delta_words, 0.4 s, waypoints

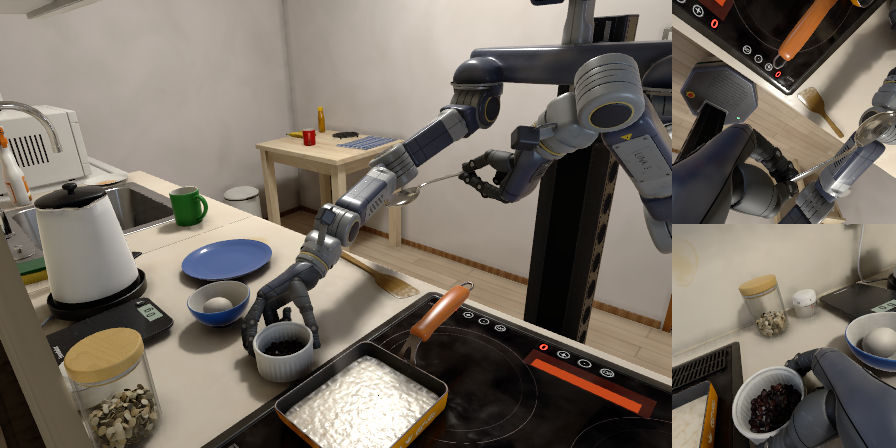R -104 423 558, 11 62 -78, -99 1 -13, 79, tips 15 0 126, 24 95 126, 6 93 125, -10 40 60, -21 40 54. L 206 206 694, -53 10 84, -14 -99 2, 0, tips 15 -39 123, 24 -50 126, 7 -50 125, -10 -43 55, -22 -42 51. Camera 447, -2 38 93, 100 6 0

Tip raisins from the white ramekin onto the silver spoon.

R right 2 up 12 away 4 tipaway 0 close 15t502546496i499476500m500477496r500501498l500500499 L right 0 ccw 1t503462478i493523487m497519487r500501501l500500500
